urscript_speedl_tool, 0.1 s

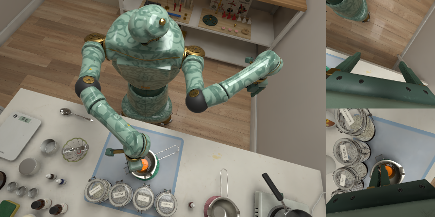R -73 773 114, -17 97 -15, -30 10 95, 5. L 427 673 430, 0 100 0, 100 0 -8, 110. Base. Camera 913, 8 89 44, 100 -9 0

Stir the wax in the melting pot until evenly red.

speedl(in_tool([0.129, 0.066, 0.018, 0.00, 0.00, 0.00]), a=5) # right
rq_move(255) # right
speedl(in_tool([0.000, 0.000, 0.000, 0.00, 0.00, 0.00]), a=5) # left
rq_move(0) # left
set_base([0.000, 0.000, 0.00])
